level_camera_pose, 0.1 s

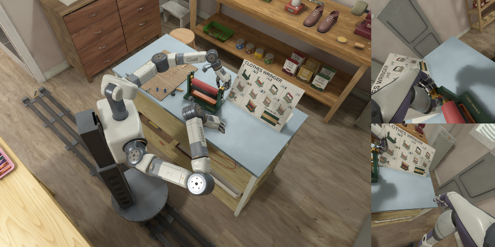R 126 1142 781, 0 100 1, 98 0 21, 96, tips 15 -12 123, 21 106 124, 4 106 125, -13 107 122, -28 104 102. L 228 1252 1182, 0 100 -1, -78 1 62, 23, tips 15 -28 124, 20 -67 125, 4 -66 126, -13 -61 121, -28 -62 109. Base. Camera 2293, 0 81 58, 100 0 0
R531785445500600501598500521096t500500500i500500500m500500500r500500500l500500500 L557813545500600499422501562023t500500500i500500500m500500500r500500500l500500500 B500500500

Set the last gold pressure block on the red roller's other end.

L557818545500600499422501562008t501484495i500509497m501507498
